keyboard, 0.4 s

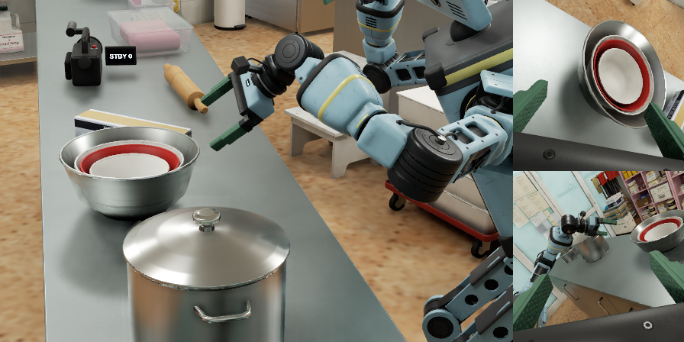R 223 425 2010, -49 7 -87, -81 32 49, 110. L -74 561 1505, -75 64 13, -19 -41 89, 110. Camera 797, 1 40 92, 100 -1 0

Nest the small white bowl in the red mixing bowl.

esc
